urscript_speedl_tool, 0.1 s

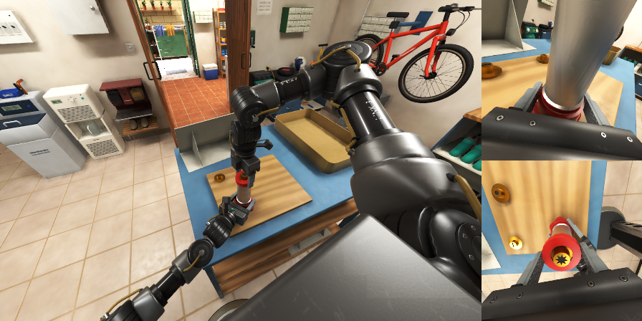R 13 473 407, 0 100 0, 56 0 -83, 68. L 18 618 415, 48 25 84, 87 0 -50, 73. Base. Camera 1507, 0 69 73, 100 0 0

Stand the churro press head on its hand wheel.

speedl(in_tool([0.000, 0.003, 0.003, 0.02, 0.01, 2.12]), a=5) # right
rq_move(111) # right
speedl(in_tool([0.000, 0.000, 0.000, 0.00, 0.00, 0.00]), a=5) # left
rq_move(108) # left
set_base([0.000, 0.000, 0.00])
